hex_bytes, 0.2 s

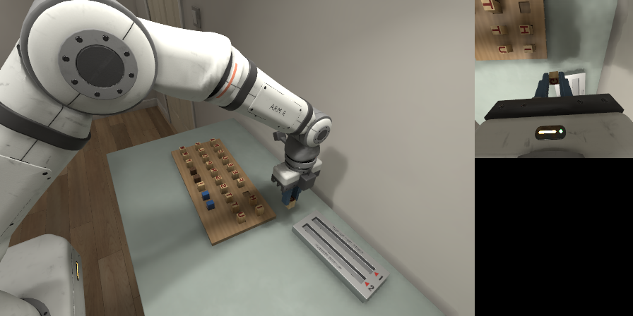R 145 476 398, 0 100 0, 87 0 50, 19. Base. Camera 1417, 1 65 76, 100 -1 0

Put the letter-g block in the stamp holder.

5D88BF8007FE7F97BFEAF800800800
